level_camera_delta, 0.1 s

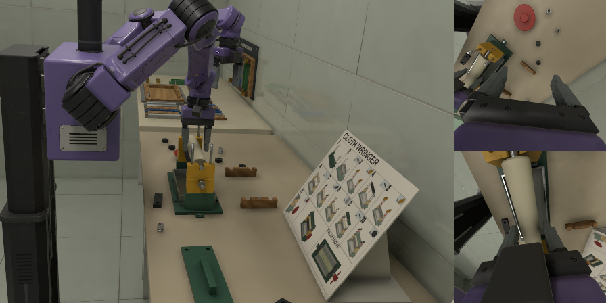R -58 453 1359, 0 100 0, 98 0 19, 53. L 19 301 1607, 0 100 0, 72 1 69, 89. Base. Camera 605, 3 32 95, 100 -8 0

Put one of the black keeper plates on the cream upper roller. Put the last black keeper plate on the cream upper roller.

R511458467500496500500 L475486446500511500500 B500500500
